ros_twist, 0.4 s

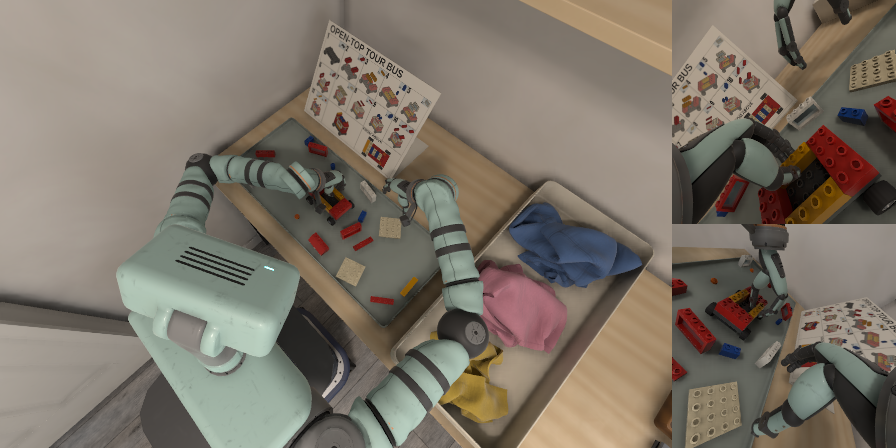R 603 53 98, 0 0 -100, 22 98 0, 74, tips 12 -4 104, 20 82 105, 6 82 105. L 519 213 60, 4 1 -100, -100 2 -4, 10, tips 13 -28 104, 20 -51 105, 6 -51 106. Base. Camera 227 -146 897, 24 31 -92, 72 -69 -4

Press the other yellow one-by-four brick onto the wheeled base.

right_twist: {linear: {x: 0.000, y: 0.000, z: 0.000}, angular: {x: 0.00, y: 0.00, z: 0.00}}
right_gripper: {position: 0.074}
right_thumb: {thumb_x: 0.000, thumb_y: 0.000, thumb_z: 0.000}
right_index: {index_x: 0.000, index_y: 0.000, index_z: 0.000}
right_middle: {middle_x: 0.000, middle_y: 0.000, middle_z: 0.000}
left_twist: {linear: {x: 0.000, y: -0.001, z: -0.007}, angular: {x: 0.00, y: 0.00, z: 0.00}}
left_gripper: {position: 0.000}
left_thumb: {thumb_x: 0.000, thumb_y: 0.000, thumb_z: 0.000}
left_index: {index_x: 0.000, index_y: 0.000, index_z: 0.000}
left_middle: {middle_x: 0.000, middle_y: 0.000, middle_z: 0.000}
cmd_vel: {linear: {x: 0.000, y: 0.000}, angular: {z: 0.000}}
